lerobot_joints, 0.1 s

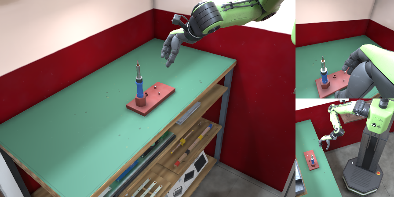R joints -26 51 142 -103 127, 337 -378 253, 44 0 -90, 1 -100 0, 48, tips 14 15 124, 21 78 125, 4 78 125, -13 79 122. Torso joints 856. Base. Camera 469 439 680, -6 -81 -58, -99 11 -5
{"j1.pos": -26.1, "j2.pos": 50.8, "j3.pos": 141.9, "j4.pos": -102.6, "j5.pos": 127.3, "grip.pos": 50, "thumb_x.pos": 14.5, "thumb_y.pos": 15.1, "thumb_z.pos": 123.8, "index_x.pos": 21.4, "index_y.pos": 78.1, "index_z.pos": 125.1, "middle_x.pos": 4.1, "middle_y.pos": 78.3, "middle_z.pos": 125.3, "ring_x.pos": -12.9, "ring_y.pos": 79.1, "ring_z.pos": 121.7, "t1.pos": 856.1, "forward.pos": 0.0, "left.pos": 0.0, "turn_left.pos": 0.0}

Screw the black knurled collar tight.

{"done": true}
